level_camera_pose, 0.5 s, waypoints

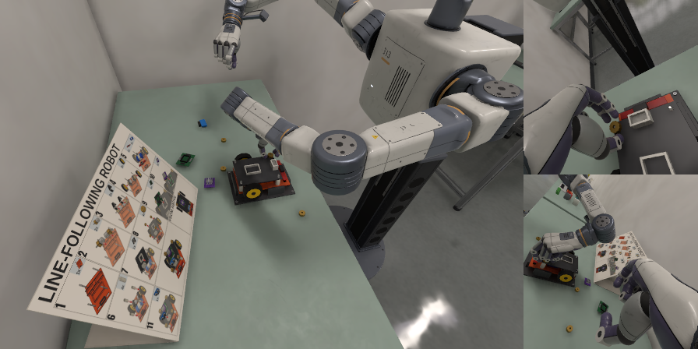R -84 401 838, -4 94 -34, -12 -34 -93, 27, tips 17 18 106, 16 76 107, 6 44 74, -10 40 66, -22 39 59. L 53 573 625, 0 100 -1, -90 -1 -44, 25, tips 15 -27 124, 24 -67 125, 6 -67 125, -10 -40 66, -21 -39 59. Base. Camera 657, 3 73 68, 100 -4 0
R479600459496594466488466407027t500500500i500500500m500500500r500500500l500500500 L513643406500600499410499456025t500500500i500500500m500500500r500500500l500500500 B500500500

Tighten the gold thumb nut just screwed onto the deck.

Rl501500500 L513643406500600500497500400025m500500499
